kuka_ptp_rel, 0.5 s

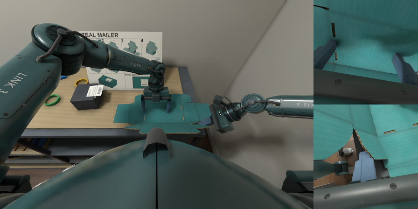R joints 101 67 -136 118 -58 30 -70, 348 -185 48, 3 65 -76, 100 -4 1, 0. L joints 95 0 -127 67 -53 68 52, 448 4 26, -29 0 -96, 0 -100 0, 109. Torso joints 458. Base. Head 0 52. Camera 101 1 509, 62 0 -79, 0 -100 0

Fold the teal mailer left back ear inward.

R: PTP_REL {A1 -6.12, A2 -13.45, A3 10.47, A4 -3.62, A5 -8.46, A6 -0.02, A7 17.08}
R: GRIP(0.4)
L: PTP_REL {A1 3.24, A2 1.80, A3 -0.98, A4 10.56, A5 -10.02, A6 -8.73, A7 10.67}
L: GRIP(110.0)
SET_torso({t1 1.3})
